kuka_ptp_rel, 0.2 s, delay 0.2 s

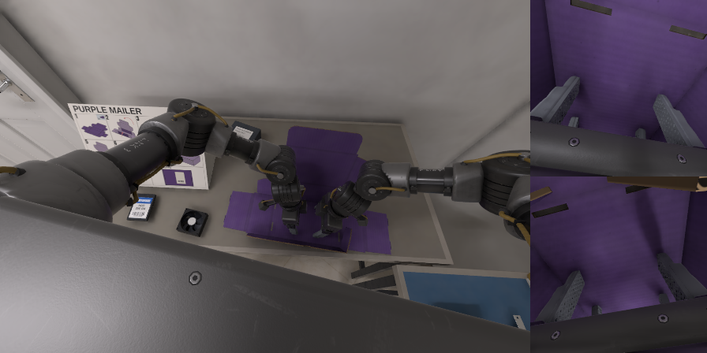R joints 68 22 -116 99 -45 -19 65, 400 -101 817, -2 24 -97, -100 -7 0, 90. L joints 64 5 -110 88 -52 -24 81, 394 -26 817, 2 -24 -97, 100 7 0, 91. Torso joints 871. Base. Camera 111 16 1550, 49 12 -86, 24 -97 0

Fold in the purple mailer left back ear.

R: PTP_REL {A1 -0.09, A2 -0.03, A3 -0.02, A4 -0.22, A5 0.10, A6 0.10, A7 -0.16}
R: GRIP(90.3)
L: PTP_REL {A1 0.18, A2 8.82, A3 1.20, A4 3.73, A5 3.05, A6 4.90, A7 -5.81}
L: GRIP(84.0)
